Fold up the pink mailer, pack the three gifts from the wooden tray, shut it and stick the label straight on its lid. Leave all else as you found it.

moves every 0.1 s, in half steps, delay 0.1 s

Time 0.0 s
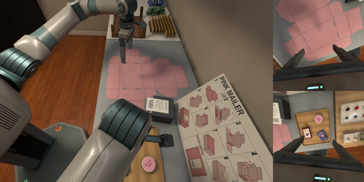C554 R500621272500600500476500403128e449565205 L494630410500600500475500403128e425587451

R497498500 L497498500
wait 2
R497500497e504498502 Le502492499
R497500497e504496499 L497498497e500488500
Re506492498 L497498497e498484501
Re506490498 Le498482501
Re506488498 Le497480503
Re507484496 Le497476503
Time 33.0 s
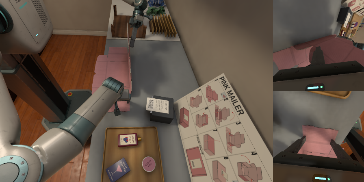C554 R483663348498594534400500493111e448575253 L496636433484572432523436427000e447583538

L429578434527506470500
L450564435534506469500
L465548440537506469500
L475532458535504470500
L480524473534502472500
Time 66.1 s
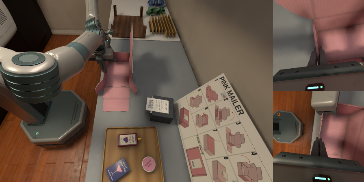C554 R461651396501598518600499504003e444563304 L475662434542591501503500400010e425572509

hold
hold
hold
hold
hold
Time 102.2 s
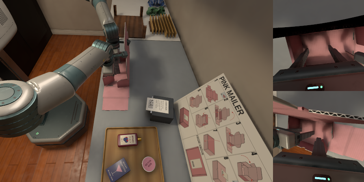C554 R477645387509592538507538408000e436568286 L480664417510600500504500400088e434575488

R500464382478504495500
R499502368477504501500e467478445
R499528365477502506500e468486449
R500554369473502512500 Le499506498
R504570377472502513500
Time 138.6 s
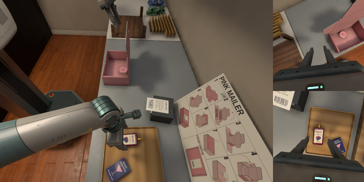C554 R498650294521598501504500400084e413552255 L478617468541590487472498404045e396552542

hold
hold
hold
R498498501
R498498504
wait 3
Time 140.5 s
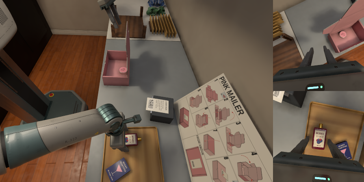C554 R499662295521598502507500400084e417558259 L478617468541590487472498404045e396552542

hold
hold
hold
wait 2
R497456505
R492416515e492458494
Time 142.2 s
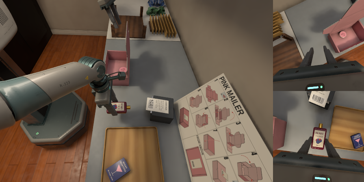C554 R482642332521598500505499400058e424545267 L478617468541590487472498404045e396552542

R456478631500502500500e559482583
R467482635e563484594
R478488639500502500500e566494607
R489492640e564500613
R498496640503502500500e560504622
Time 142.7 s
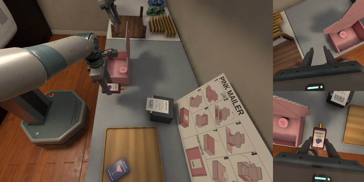C554 R475639359521598500503499400058e436542286 L478617468541590487472498404045e396552542

R500498641
R503496641
R500496641
R500498641502502499500e537512634
R500498641e530512639
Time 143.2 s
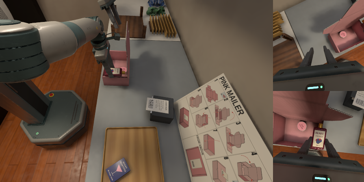C554 R475638387520598500502500400058e445544311 L478617468541590487472498404045e396552542

R502498639e523512640
R502496639e516516638
R502496639502502499500e509518639
R501496632e503520631
R499498595e499512595
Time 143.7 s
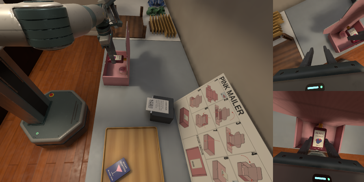C554 R476639415520598500501500400058e448546338 L478617468541590487472498404045e396552542

R498496554e498510554
hold
hold
hold
hold
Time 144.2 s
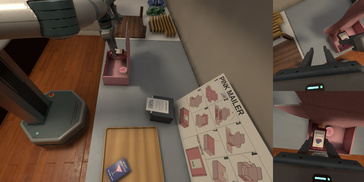C554 R476639425521598500500500400058e448547344 L478617468541590487472498404045e396552542

hold
hold
hold
R498498494
hold
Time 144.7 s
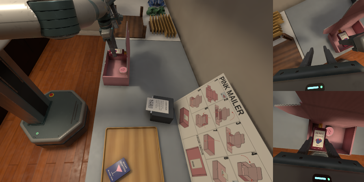C554 R476639425521598500501500400058e448547344 L478617468541590486472498404045e396552542

hold
hold
hold
R499536498
R499578498
R497614500e501576520 Le505502496
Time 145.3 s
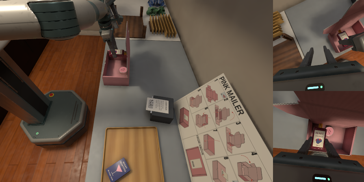C554 R476643424521598500501500400058e448550345 L478617468541590486472498404045e396552542

R499620498
R497598497
R496568498
R496536498
R496516498500500500510
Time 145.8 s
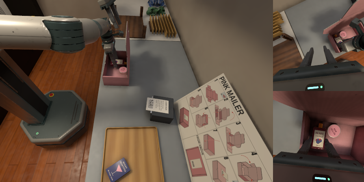C554 R476661424521598500500500400058e448561347 L478617468541590486472498404045e396552542

R497504497500500500509
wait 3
R499498498
hold
hold
R499452498
R497408497e504442492
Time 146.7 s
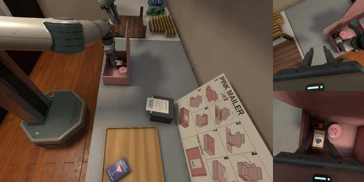C554 R476663424521598500501500400067e448562347 L478617468541590486472498404045e396552542

R498370494e503418485
R494364484500500500503e501412476
R495392447500496500500e500428438
R494426409500492500500e498446405
R495460376500488500500e495466379
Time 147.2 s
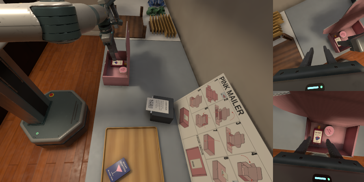C554 R475642422521598500501500400070e448548342 L478618468541590486472498404045e396551542

R494482362500488500505e490480370
R493494355498488501500e483490365
R492498353498488501503e477494363
R493498355498486501500e469496364
R493500355500486500500e461494363
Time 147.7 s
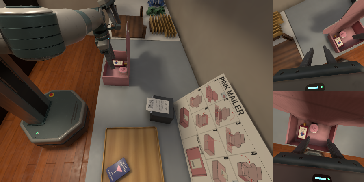C554 R475637393521598502510500400078e445542310 L478617468541590486472498404045e396551542

R492502353500486500500
R493502352498488501505
R492500353498488501500
R494500353498488501500
R497504354500488500500e428506380
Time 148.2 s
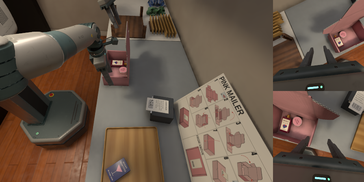C554 R474638364521598504519500402083e434543283 L478617468541590486472498404045e396552542

R504506356500486500500e426506390
R513510356500486500500e426510400
R518516357498486501500e430512413
R524518357500486500500
R524520357500484500500
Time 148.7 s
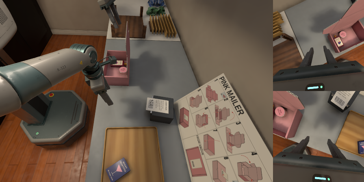C554 R477640336520598506529500404083e419544262 L478617468541590486472498404045e396551542

R527518358499484498500
R525518359499484498500e443518448
R525518359499486498500
R525518359500486500500
R525518359498484501500
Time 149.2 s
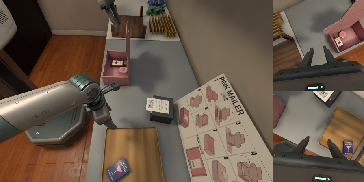C554 R482644308519598509539500408083e407548250 L478617468541590487472498404045e396552542

R526518360499484498500
R526516360499484498500e473518481
R525518359499486498500e480518485
R525516359499486498500e491520492
R526516366499486498500e499520498
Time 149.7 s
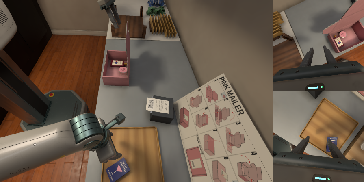C554 R488648280518598511549501413083e400552245 L478617468541590487472498404045e396551542

R517512402
R509504445499494498500
R502500480
hold
hold
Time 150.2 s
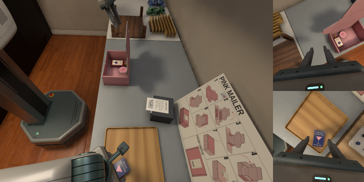C554 R491650264517598512554501416083e400554245 L478617468541590487472499404045e396551542

hold
hold
hold
R498496504
hold
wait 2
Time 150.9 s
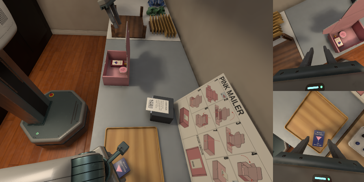C554 R491650265518598511553500415083e400554245 L478617468541590487472498404045e396551542

hold
R500526503
R501552502
R501570502
R500566500
R498546501
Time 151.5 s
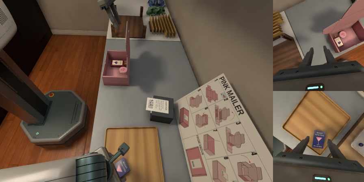C554 R492658265517598511554500416083e402559247 L478617468541590487472498404045e396551542

hold
hold
hold
hold
R497498500500500500464
